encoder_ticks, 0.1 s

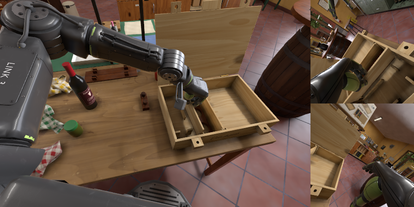R joints -29 63 57 124 76 -62 5, 405 -444 227, 41 4 -91, 90 11 41, 96, tips 15 -12 123, 21 106 124, 4 106 125, -13 107 122, -28 104 102. L joints 105 18 -111 104 79 -38 13, 447 -68 110, 22 8 -97, -21 98 3, 0, tips 15 -37 125, 28 -54 125, 6 -51 125, -13 -48 121, -28 -50 109. Torso joints 365. Base. Head 10 52. Camera 96 10 526, 60 11 -79, 17 -98 0
1716,2763,2702,3460,2917,1340,2108,96,15,-12,123,21,106,124,4,106,125,-13,107,122,-28,104,102,3246,2248,789,3236,2944,1613,2196,0,15,-37,125,28,-54,125,6,-51,125,-13,-48,121,-28,-50,109,365,0,0,2048,2162,2640

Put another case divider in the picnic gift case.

1716,2763,2702,3461,2917,1340,2108,96,15,-12,123,21,106,124,4,106,125,-13,107,122,-28,104,102,3238,2248,785,3236,2934,1617,2197,0,13,-72,108,21,-45,121,5,-37,116,-12,-45,119,-28,-50,109,365,0,0,2048,2162,2640
